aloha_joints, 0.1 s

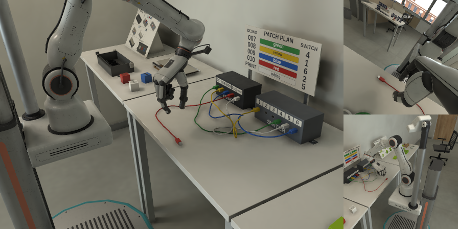R joints 7 21 108 -45 105 144, 437 -126 113, 2 -14 -99, -100 -6 -1, 23, tips 22 35 177, 22 97 178, 9 62 105, -14 57 94, -31 56 84. Torso joints 488. Base. Camera -31 -1128 663, 36 81 -47, 89 -44 -7
[0.123, 0.359, 1.886, -0.792, 1.825, 2.514, 0.17, 0.022, 0.035, 0.177, 0.022, 0.097, 0.178, 0.009, 0.062, 0.105, -0.014, 0.057, 0.094, -0.031, 0.056, 0.084, 0.488, 0.000, 0.000, 0.000]

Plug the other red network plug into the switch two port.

[0.189, 0.374, 1.916, -0.737, 1.790, 2.584, 0.17, 0.022, 0.035, 0.177, 0.021, 0.098, 0.178, 0.009, 0.062, 0.105, -0.015, 0.057, 0.094, -0.030, 0.056, 0.084, 0.488, 0.000, 0.000, 0.000]
